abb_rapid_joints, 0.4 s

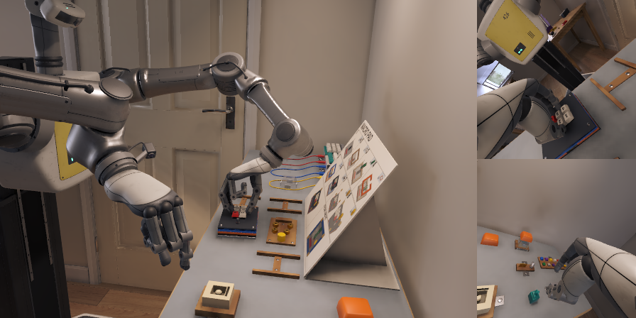R joints 117 100 -116 132 -134 72 -79, 531 -432 163, 31 -13 -94, 77 -55 32, 19, tips 15 26 134, 16 76 136, 7 47 80, -11 44 71. L joints 100 29 -117 67 -23 85 32, 558 7 51, -5 -17 -98, 100 5 -6, 28, tips 15 -29 134, 25 -74 135, 7 -73 135, -11 -46 60. Torso joints 649. Base. Camera 708 -917 481, -16 94 -30, 98 18 2
T_ROB_R: MoveAbsJ [117.2,100.2,-116.4,131.9,-134.0,72.2,-79.3], vmax, fine, tool0;
T_ROB_R: g_MoveTo 19.3;
T_ROB_R: Set_thumb [14.5,26.0,133.9];
T_ROB_R: Set_index [16.1,75.9,135.5];
T_ROB_R: Set_middle [6.7,47.1,80.2];
T_ROB_R: Set_ring [-10.7,43.5,71.1];
T_ROB_L: MoveAbsJ [99.6,29.3,-116.7,67.0,-23.5,84.7,32.5], vmax, fine, tool0;
T_ROB_L: g_MoveTo 28.0;
T_ROB_L: Set_thumb [15.1,-29.2,133.9];
T_ROB_L: Set_index [25.5,-74.1,135.2];
T_ROB_L: Set_middle [6.9,-72.6,135.0];
T_ROB_L: Set_ring [-11.1,-46.4,60.0];
Set_torso [649.3];
Set_base [0.0,0.0,0.0];

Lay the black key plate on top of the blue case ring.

T_ROB_R: g_MoveTo 19.2;
T_ROB_R: Set_thumb [14.5,25.2,134.0];
T_ROB_R: Set_index [15.8,76.0,135.4];
T_ROB_R: Set_middle [6.5,47.3,80.0];
T_ROB_R: Set_ring [-10.7,43.1,71.2];
T_ROB_L: MoveAbsJ [99.2,29.2,-116.7,66.8,-23.6,84.5,32.4], vmax, fine, tool0;
T_ROB_L: g_MoveTo 14.7;
T_ROB_L: Set_thumb [15.0,-30.5,133.5];
T_ROB_L: Set_index [25.5,-73.6,134.7];
T_ROB_L: Set_middle [6.9,-72.1,134.5];
T_ROB_L: Set_ring [-11.0,-45.9,60.2];
